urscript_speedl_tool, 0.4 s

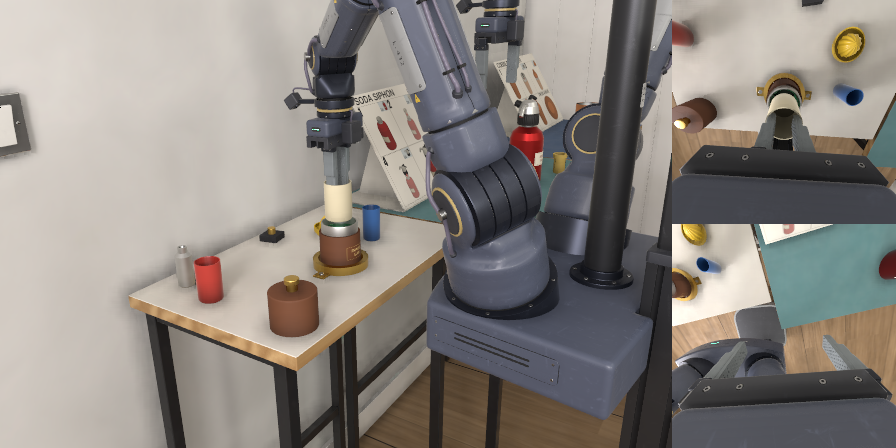R 321 142 1229, 0 100 0, 69 0 73, 110. L -8 293 1042, 0 100 0, 58 0 82, 23. Base. Camera 1277, -1 34 94, 100 4 0

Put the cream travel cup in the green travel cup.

speedl(in_tool([0.000, 0.000, 0.000, 0.00, 0.00, 0.00]), a=5) # right
rq_move(0) # right
speedl(in_tool([0.000, 0.000, 0.002, 0.00, 0.00, 0.00]), a=5) # left
rq_move(195) # left
set_base([0.000, 0.000, 0.000])
